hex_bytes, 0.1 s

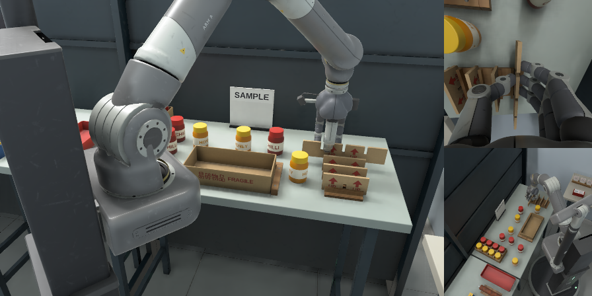R 316 515 975, 2 100 9, 25 -10 96, 2, tips 0 -15 175, 30 11 178, 0 11 178, -30 11 178. Camera 591, 0 48 88, 100 1 0

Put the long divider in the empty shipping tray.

8537F272E800800800FFF800800800800800800800800800800800800
